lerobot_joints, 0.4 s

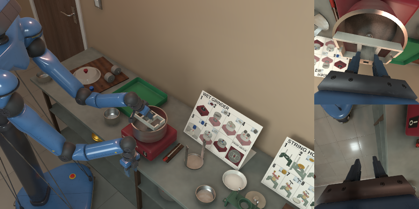R joints 6 24 88 0 -111 41, 568 -268 918, 0 0 -100, 73 68 0, 36. L joints -27 39 75 -29 -101 62, 665 40 1021, 36 34 -87, -69 72 0, 37. Torso joints 712. Base. Camera 656 -1190 2278, 4 72 -69, 100 -5 0
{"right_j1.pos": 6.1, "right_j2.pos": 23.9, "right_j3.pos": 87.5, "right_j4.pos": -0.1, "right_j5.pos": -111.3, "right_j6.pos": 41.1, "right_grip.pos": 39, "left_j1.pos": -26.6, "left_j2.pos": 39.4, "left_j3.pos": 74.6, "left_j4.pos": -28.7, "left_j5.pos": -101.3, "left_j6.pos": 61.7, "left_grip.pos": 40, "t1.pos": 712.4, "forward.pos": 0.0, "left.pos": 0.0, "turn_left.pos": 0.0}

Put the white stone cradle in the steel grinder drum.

{"right_j1.pos": 6.2, "right_j2.pos": 24.0, "right_j3.pos": 87.4, "right_j4.pos": -0.1, "right_j5.pos": -111.2, "right_j6.pos": 41.0, "right_grip.pos": 39, "left_j1.pos": -26.7, "left_j2.pos": 38.1, "left_j3.pos": 71.2, "left_j4.pos": -28.4, "left_j5.pos": -97.2, "left_j6.pos": 64.0, "left_grip.pos": 1, "t1.pos": 712.4, "forward.pos": 0.0, "left.pos": 0.0, "turn_left.pos": 0.0}
